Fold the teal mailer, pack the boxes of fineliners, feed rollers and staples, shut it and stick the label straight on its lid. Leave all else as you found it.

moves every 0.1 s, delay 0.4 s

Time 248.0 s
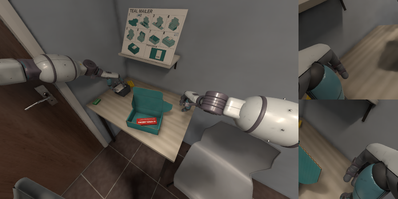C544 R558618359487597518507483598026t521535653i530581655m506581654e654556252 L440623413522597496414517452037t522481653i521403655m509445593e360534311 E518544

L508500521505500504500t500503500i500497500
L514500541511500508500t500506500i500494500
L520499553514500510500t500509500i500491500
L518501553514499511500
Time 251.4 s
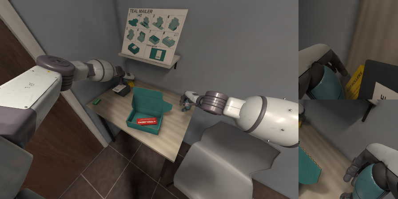C544 R558617359487597518507483598026t521535653i530581655m506581654e655556252 L450648472476584549410500456051t522491653i521393655m509445593e406548342 E518544

L501504500500501500500
L501506500
L500507500
L501505501
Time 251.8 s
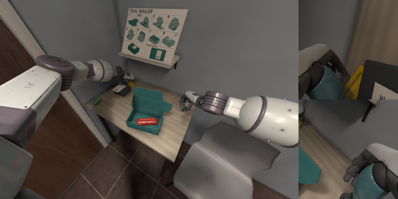C544 R558618359487597518507483598026t521535653i530581655m506581654e655556252 L451648472476584549410500457051t522491653i521393655m509445593e406548342 E518544

L500506501
L500506500
L500500500
hold
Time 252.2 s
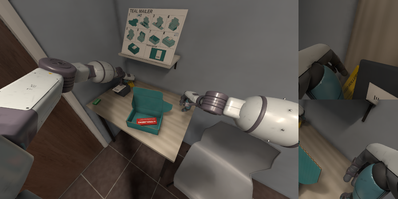C544 R558618359487597518507483598026t521535653i530581655m506581654e655556252 L451650472477584549410500457051t522491653i521393655m509445593e407551342 E518544

hold
hold
hold
hold
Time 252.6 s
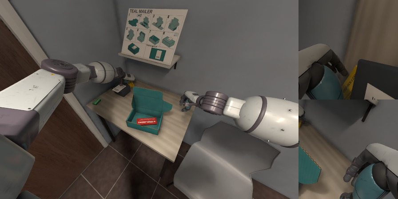C544 R558618359487597518507483598026t521535653i530581655m506581654e655556252 L451651472476584549410499457051t521491653i521393655m509445593e408552342 E518544

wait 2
L501501502
L502502503
L503502504
L502502503
L501503502
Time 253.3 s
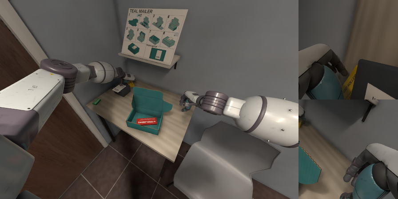C544 R558618359487597518507483598026t521535653i530581655m506581654e655556252 L451651472477584549410500457051t521491653i521393655m509445593e408552342 E518544

L500505500
L500505500
L500506500
L500505500
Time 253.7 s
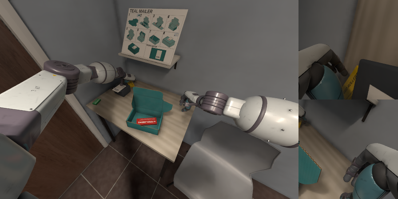C544 R558618359487597518507483598026t521535653i530581655m506581654e655556252 L452652474477584549410500457051t522491653i521393655m509445593e409553342 E518544

L500504500
hold
hold
L500500500
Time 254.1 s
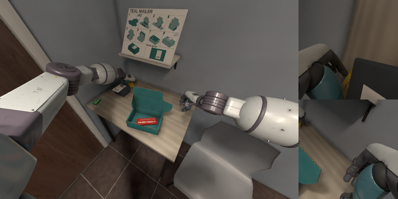C544 R558618359487597518507483598026t521535653i530581655m506581654e655556252 L452654474477584549410500457051t522491653i521393655m509445593e410556342 E518544

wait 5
Lt500496500i500501500
Lt500493500i500504500
hold
Lt500495500i500504500
Lt500496500i500504500
Lt500496500i500504500
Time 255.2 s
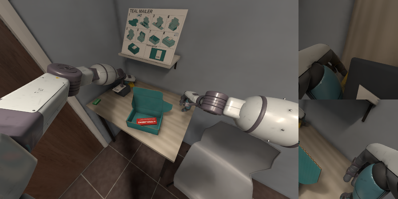C544 R558618359487597518507483598026t521535653i530581655m506581654e655556252 L452655474477584549410500457050t521490653i521393655m509445593e410556342 E518544

Li500505500
Lt500496500i500505500
Li500505500
Lt500496500i500505500
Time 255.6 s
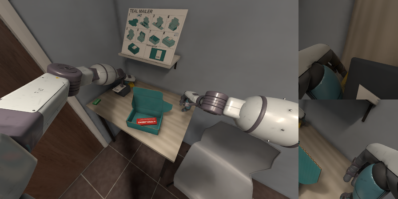C544 R558618359487597518507483598026t521535653i530581655m506581654e655556252 L452655474477584549410500457040t521483653i521399655m509445593e410556342 E518544

Lt501496500i501506500
Lt501501500i500502500
Lt501496499i501505499m500500499
Lt501491499i501509499m500501496
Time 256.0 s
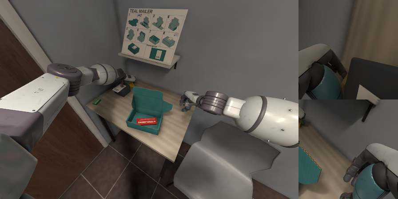C544 R558618359487597518507483598026t521535653i530581655m506581654e655556252 L452655474477584549410500457034t521479653i521405655m509445593e410556342 E518544

Lt501488498i501511498
Lm500500496
Lt501487498i502512498m500500496
Lm500500496
Lm500500496
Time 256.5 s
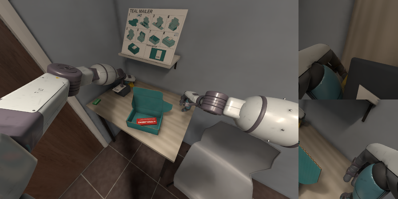C544 R558618359487597518507483598026t521535653i530581655m506581654e655556252 L452655474477584549410500457032t521479653i522408655m509445592e410556342 E518544

Li501512498m500500496
hold
Lm500500496
L500499500
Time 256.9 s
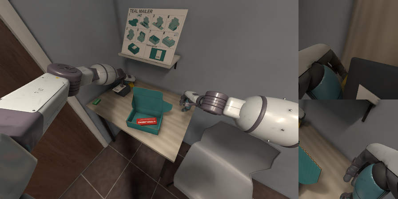C544 R558618359487597518507483598026t521535653i530581655m506581654e655556252 L452655474477584549410500457030t521478653i522408655m509446587e410556342 E518544

hold
Lm500499498
hold
hold
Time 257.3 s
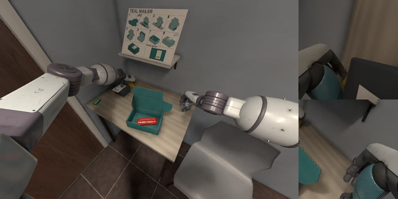C544 R558618359487597518507483598026t521535653i530581655m506581654e655556252 L452655474477584549410500457030t521478653i522408655m509446582e410556342 E518544

R503500499 L500489499501500499500
R508500497 L500474499502500498500
R511499496 L498465498507500496500
R512499495 L497469494513500492500
R511500496 L495474491516500490500
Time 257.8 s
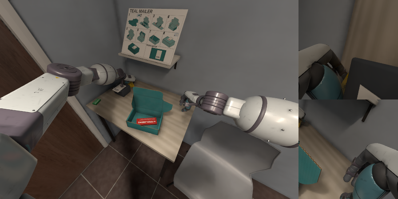C544 R558618359487597518507483598026t521535653i530581655m506581654e655556252 L452654474477584549410500457031t521478653i522408655m509445579e410556342 E518544

R511501497 L493471492517500489500
R511500497 L491463485515500490500
R512500496 L487458474510500491500
R512499496 L483460462505500493500
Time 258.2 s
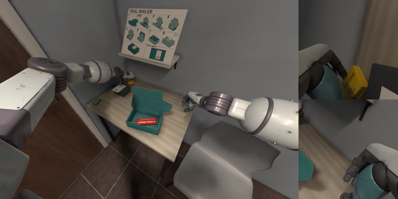C544 R562618358487597518507483598026t521535653i530581655m506581654e656556249 L452642473483579559410512458031t521478653i522408655m509445579e400549340 E518544

R512500495e504495491 L477476453
R511500496e505494491 L475494456
R511500497 L478505466500501500500
R512501497 L481510474500501501500
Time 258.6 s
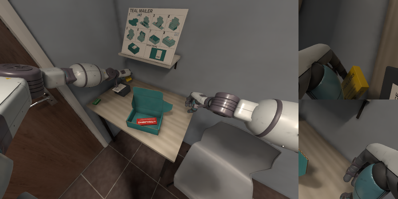C544 R567617356487597518507483598026t521535653i530581655m506581654e659555244 L448626465492569572413531461031t521478653i522408655m509445579e381549328 E518544

R512500498 L482510476e481500481
R509499498 L483509475501500501500
R504500498 L483509474501500501500
L482509475501500501500
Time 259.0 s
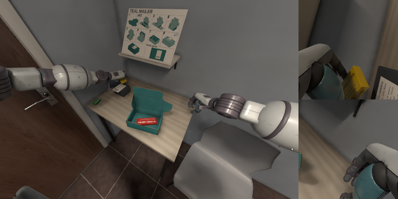C544 R572617355487597518507483598026t521535653i530581655m506581654e661553240 L439623449493568573414533462031t521478653i522408655m509445579e365542317 E518544

L482509476
L487507482500500501500
hold
hold
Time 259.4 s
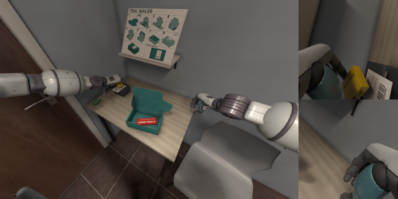C544 R575617354487597518507483598026t521535653i530581655m506581654e662552237 L432627439492567574413532462031t521478653i522408655m509445579e357542309 E518544

hold
hold
hold
hold
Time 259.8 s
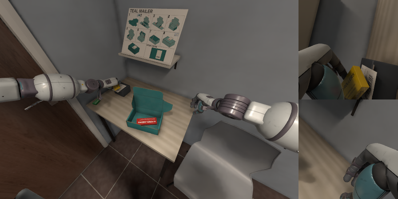C544 R575617354487597518507483598026t521535653i530581655m506581654e662553237 L428629433492566574413531462031t521478653i522408655m509445579e353543302 E518544

R499499500
L500500500
hold
hold
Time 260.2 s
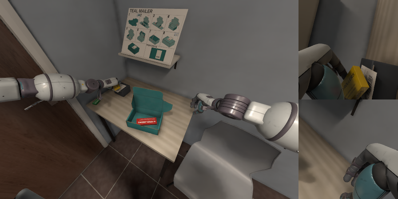C544 R575617354487597518507483598026t521535653i530581655m506581654e662553237 L428629433492567574413531462031t521478653i522408655m509445579e353543302 E518544

hold
B498501500
B488503500
B473507500
B459510500
B453512500
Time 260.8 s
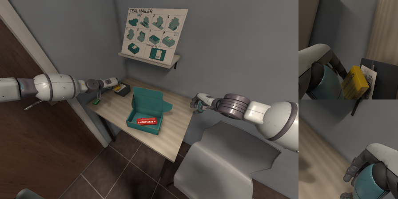C544 R574617354487597518507483598026t521535653i530581655m506581654e662553237 L428629433492567574413531462031t521478653i522408655m509445579e353543302 E518544

B456511500
B469508500
B486504500
hold
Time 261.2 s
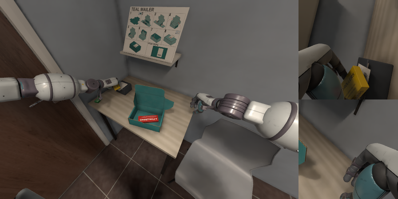C544 R574618354486598517507483598026t521535653i530581655m506581654e661552236 L427630433492567574413531462031t521478653i522408655m509445579e352543301 E518544

hold
hold
hold
hold
